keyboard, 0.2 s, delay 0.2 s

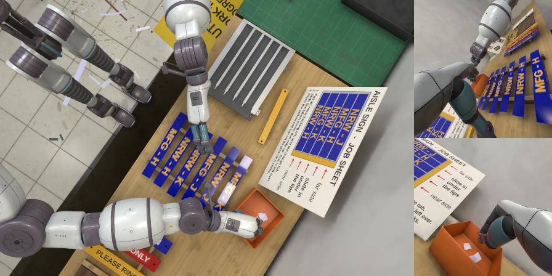R 167 951 -215, 53 83 -17, 79 -56 -25, 0, tips 21 49 153, 25 66 155, 9 56 79. L -3 916 109, 28 89 -37, -1 38 92, 119, tips 22 37 136, 30 -153 137, 6 -154 138. Base. Camera 1041, 0 100 8, 100 0 0

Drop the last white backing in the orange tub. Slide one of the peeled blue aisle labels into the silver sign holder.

L> a23 r3 w20 k3 q6 j4
